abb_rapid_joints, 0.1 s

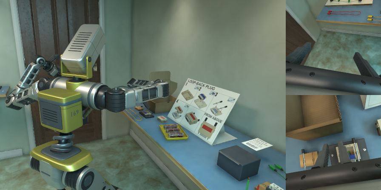R joints 91 23 -96 91 -123 90 106, 561 -125 56, 48 -29 -83, -58 -81 -6, 24. L joints -20 59 75 135 -91 94 -18, 323 414 244, 80 -10 -59, -39 -83 -39, 110. Torso joints 322. Camera -662 -728 536, 85 44 -28, 47 -88 3
T_ROB_R: MoveAbsJ [91.1,23.2,-96.4,90.5,-123.0,89.6,105.7], vmax, fine, tool0;
T_ROB_R: g_MoveTo 24.0;
T_ROB_L: MoveAbsJ [-20.3,59.3,75.1,134.6,-90.8,93.7,-18.2], vmax, fine, tool0;
T_ROB_L: g_MoveTo 110.0;
Set_torso [321.7];

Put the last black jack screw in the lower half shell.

T_ROB_R: MoveAbsJ [89.8,15.8,-95.4,81.6,-124.4,87.0,105.8], vmax, fine, tool0;
